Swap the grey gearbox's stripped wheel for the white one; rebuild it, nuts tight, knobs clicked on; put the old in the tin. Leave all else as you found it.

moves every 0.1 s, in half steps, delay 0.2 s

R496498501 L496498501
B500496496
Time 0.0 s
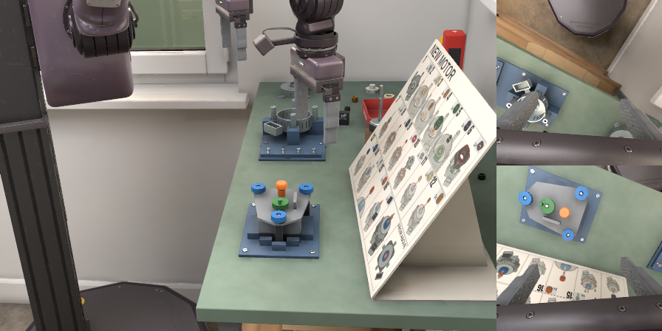C526 R524605500500600500471500596110e452518485 L490600609500600500471500596110e430499655

B500487487
B499476475
B498465464
B498457456
B497452452
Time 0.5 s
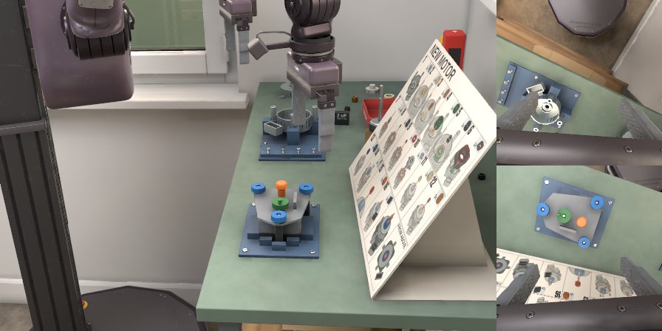C526 R521604487500600500476500597110e449518477 L492600598500600499476500597110e434499648

B497452451
B497455454
R496494508 B498461459
L499500509 B498470468
B499481480
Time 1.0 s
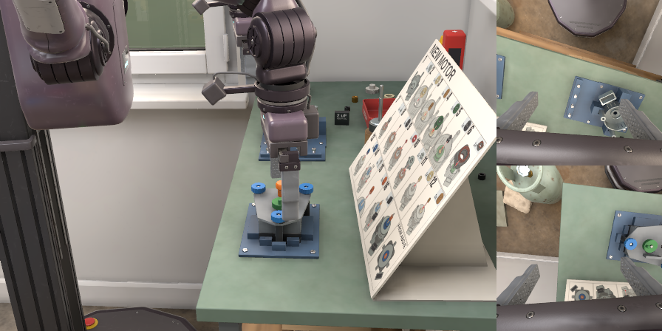C526 R506605440500600501494499600110e433518445 L497600553500600501494499600110e449499616

B500492492
hold
hold
hold
hold
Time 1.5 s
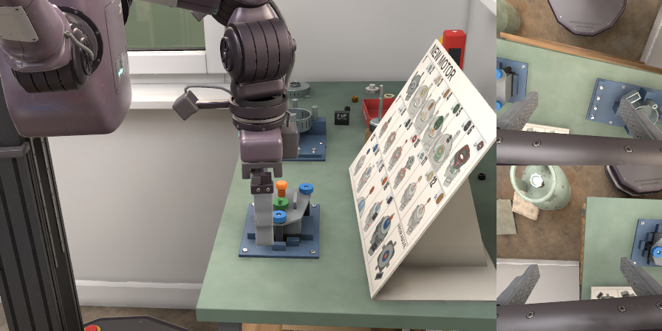C526 R500604429500600500499500600110e426518434 L498601543500600500499500600110e454499604

L496498495
hold
hold
hold
R504498528500498500460 L502498516499476498500
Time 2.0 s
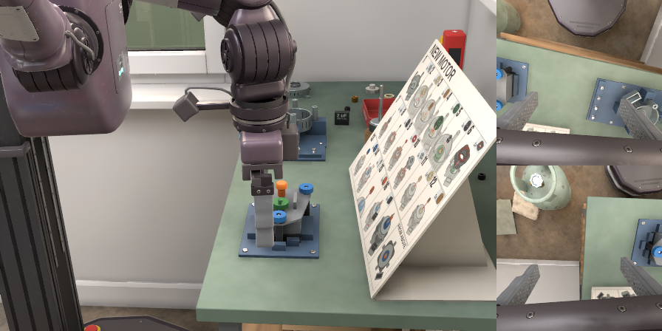C526 R500605428500600500499500600110e426518434 L497600542500600500499500600110e454499603

R512500555500496500460 L507498531498448494500e517508534
R520498584500492500460 L511500547497426491500e534522562
R526498605500490500500 L515500558495412491500e534528570
R528498616500490500460 L516500562493406492500
R526502612499490498460 L514500561492404490500
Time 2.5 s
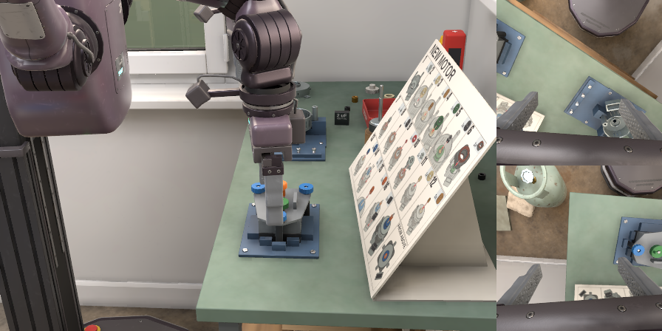C526 R503605442500600500495500600096e429517435 L500600550505600499456503590110e457501612

R521518597501490497460 L513498559490402491500
R515534575502492499463e553514506 L513496559486404492500
R509544541e545524494 L515498558484404491500
R504544516502498499500e529522492 L515500558484404491500e504534563
R500526504 L513500559482404492500
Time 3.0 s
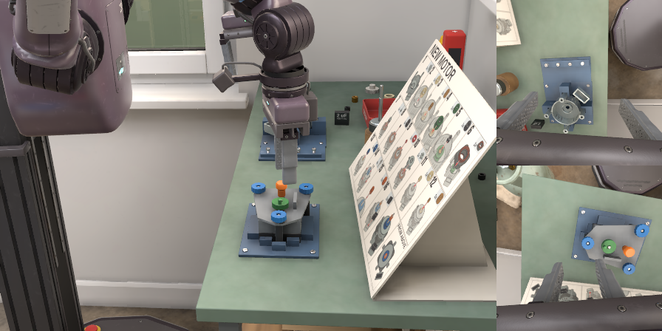C526 R510610468500600499486501599036e442516440 L504600566514599497403515518110e459507630

L514498561480406492500
L514500561478406493500
L513504559476406494500
L513516553475408494500e486532543
L511530543475414496500e492530535
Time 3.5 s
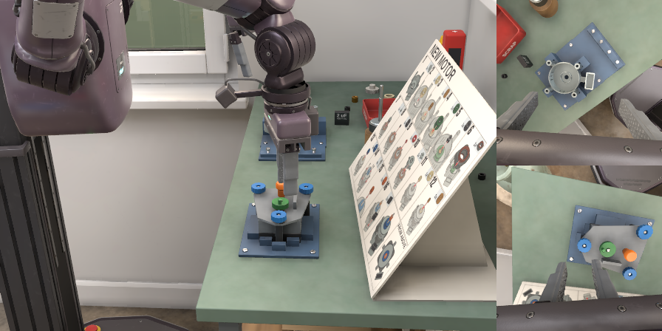C526 R510615468500600500486500599033e445519438 L509601583525597496430515430110e456516648

L505540526480434499500
L500544511487458500500
L498528501494480500500
L497506499497494499500
hold
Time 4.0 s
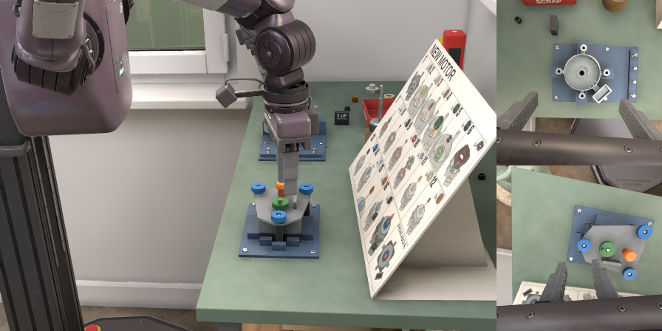C526 R510615469500600500486500599033e445519438 L511610591529596496484500401110e455525656

L498498501
hold
hold
hold
R496498501
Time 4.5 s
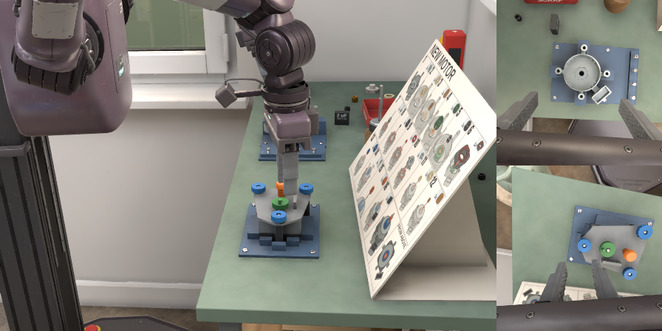C526 R510615468500600500486500599033e445519438 L511610591529595495485500401110e456525657

hold
hold
hold
R491510503500516500500
R486522507500532500500
R484530508500536500500
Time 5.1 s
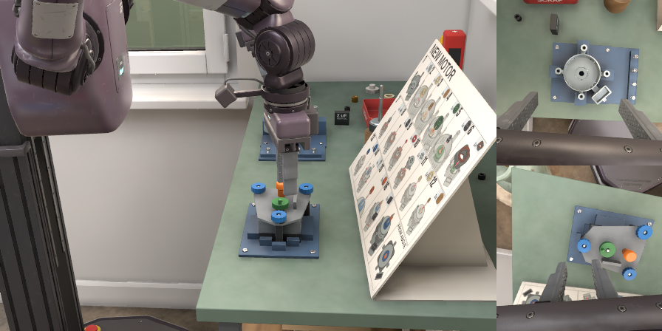C526 R510615469500600500488500599033e445519438 L511610590529595495485500401110e456525657

R484534508500534500500
R488540507500524500500
R495540504500512500500
R496534501
R498526501
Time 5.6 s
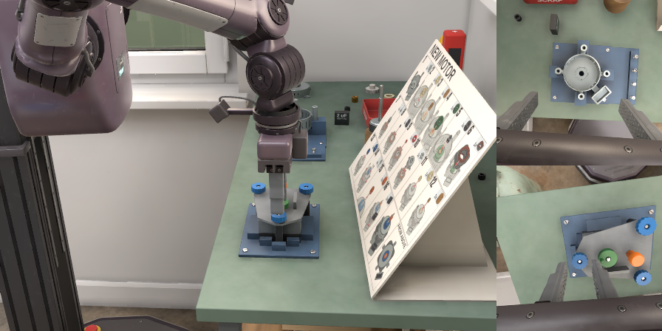C526 R507625470500600500516500599033e447524435 L511610590529595495485500401110e456525657

R496512501
R496502500499500498467
hold
R498498501
hold
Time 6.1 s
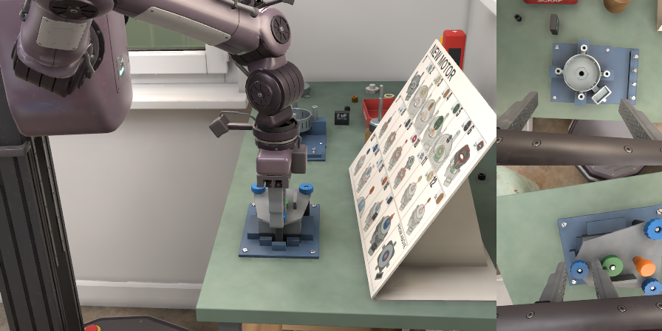C526 R506630470500600500517500599033e450526435 L511610590529595495485500401110e456525657

hold
hold
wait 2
R498498501500450500500
R498498501500400500500
R498498501500386500500
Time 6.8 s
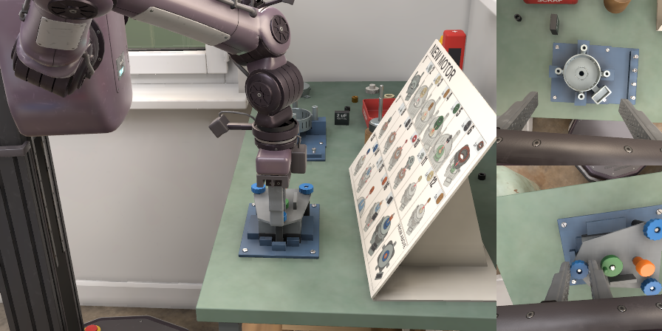C526 R506630470500600500511500599024e449526435 L511610590529595495485500401110e456525657

R498498501500386500500
R498498501498384501500e508492510
R499498503498384501500
R498498501500384500500e505500502
R498498501500384500500
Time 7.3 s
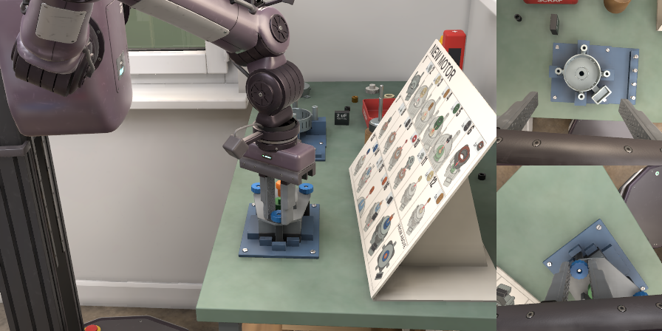C526 R506630470500600500416500555024e450522438 L511610590529595495485500401110e456525657

R498498501500384500500e503500503
R498498501500384500500e504506499
R498498501500384500500
R496498501500384500500e504500500
R496498501500384500500
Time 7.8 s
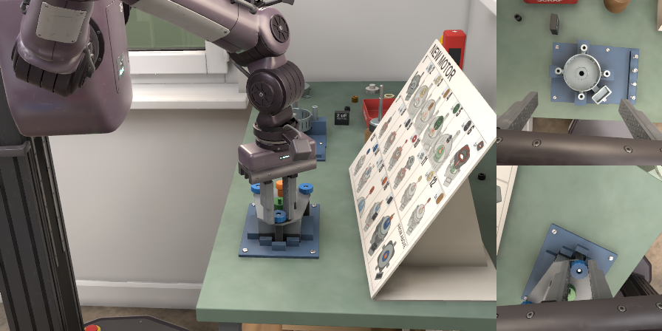C526 R507630470500600500414500449024e450522438 L511610590529595495485500401110e456525657

R496498501500384500500e504504499
R496498501500384500500
R496498501500384500500e505502502
R496498500500386500500e504504499
R497498499500386500500e506506498
